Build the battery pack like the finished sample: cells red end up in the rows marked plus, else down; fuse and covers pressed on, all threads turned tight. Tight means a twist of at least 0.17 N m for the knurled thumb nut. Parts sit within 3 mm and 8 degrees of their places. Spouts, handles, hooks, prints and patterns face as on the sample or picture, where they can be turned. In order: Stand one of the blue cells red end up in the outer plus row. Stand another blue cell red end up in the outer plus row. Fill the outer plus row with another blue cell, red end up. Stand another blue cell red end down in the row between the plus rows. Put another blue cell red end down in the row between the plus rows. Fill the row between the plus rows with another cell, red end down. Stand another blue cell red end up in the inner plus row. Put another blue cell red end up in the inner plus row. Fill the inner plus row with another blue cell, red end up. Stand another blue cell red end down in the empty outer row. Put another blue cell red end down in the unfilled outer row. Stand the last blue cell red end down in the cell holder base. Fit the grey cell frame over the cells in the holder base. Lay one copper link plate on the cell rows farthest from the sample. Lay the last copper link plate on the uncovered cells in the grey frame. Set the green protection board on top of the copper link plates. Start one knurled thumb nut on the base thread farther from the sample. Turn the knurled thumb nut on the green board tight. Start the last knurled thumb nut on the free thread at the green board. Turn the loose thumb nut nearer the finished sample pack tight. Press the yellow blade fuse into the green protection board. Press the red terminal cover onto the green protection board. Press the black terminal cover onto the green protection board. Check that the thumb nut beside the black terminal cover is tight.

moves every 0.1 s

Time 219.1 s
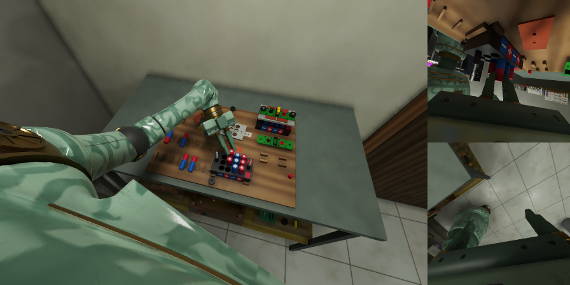C555 R632621233500600499584500446110e601594175 L517632329541556428587500549017e447596314 E532555

L499506500
L499505500
hold
hold
L500500499500500500510
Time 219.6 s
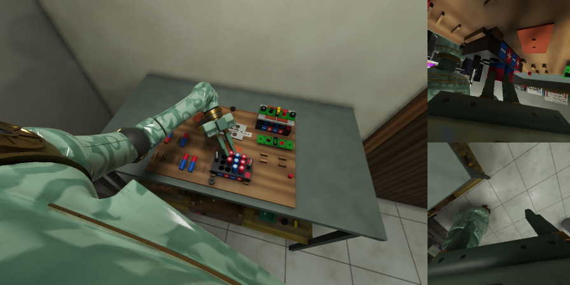C555 R632621233500600499584500446110e601594175 L517635329541556428587500549017e448597314 E532555

L500500499500500500505
hold
L498496503
L496490507e499496504
L486491513503505501500e499491510
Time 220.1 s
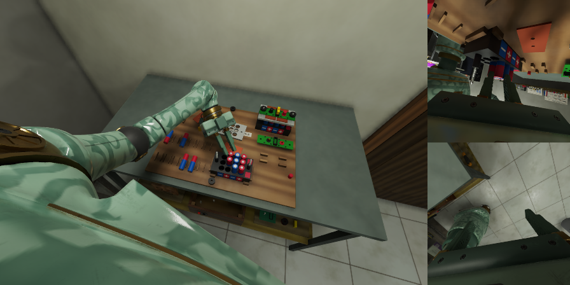C555 R632621233500600499584500446110e601594175 L516633330541556428587500549022e448596314 E532555

L472498521507513501503e500484517
L461504528510520501500e499475525
L454508532512524502500e498468528
L449509534513526503500e498468525
L448509535513526502500e500473519
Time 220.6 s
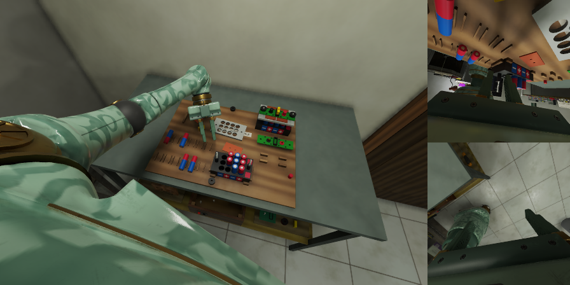C555 R632621233500600499584500446110e601594175 L495635346513570430599496515025e447583326 E532555

L451510534513525502500e501480513
L454511533513524502500e501489507
L464511525510519502500
L478512516507513502500
L490509508504507501500
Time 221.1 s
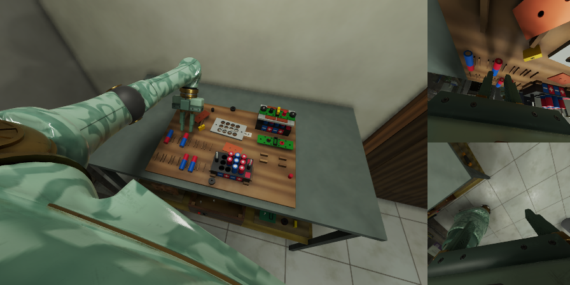C555 R632621233500600499584500446110e601594175 L475640360488581443598499479025e448577330 E532555

L497504502
L500501500501501500500
hold
hold
hold
L500500499
